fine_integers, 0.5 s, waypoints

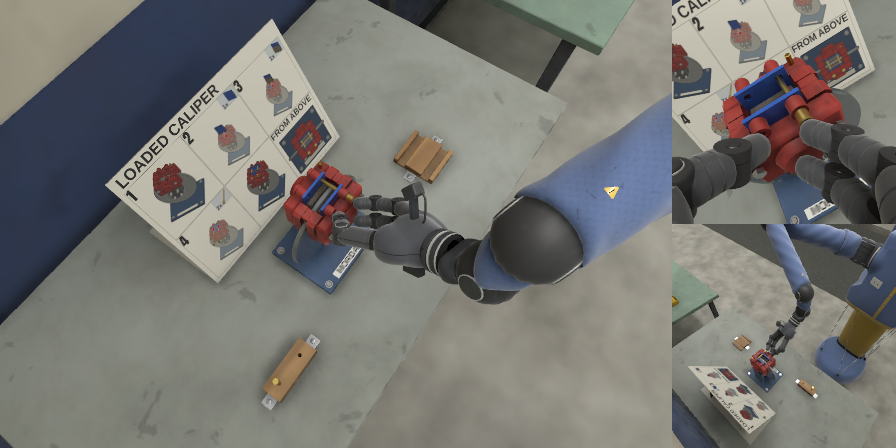R 828 -187 228, 79 1 -61, -30 -87 -40, 20, tips 0 -22 176, 15 21 178, -15 20 178. Base. Camera 636 44 926, 27 -27 -92, -73 -68 -1
82815,-18731,22846,-25352,6705,-12417,2026,0,-2200,17637,1517,2125,17799,-1517,2027,17815,0,0,0

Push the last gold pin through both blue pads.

77893,-17853,23846,-24399,8425,-11572,2027,0,-2143,17625,1517,2118,17830,-1517,2064,17827,-27,0,1
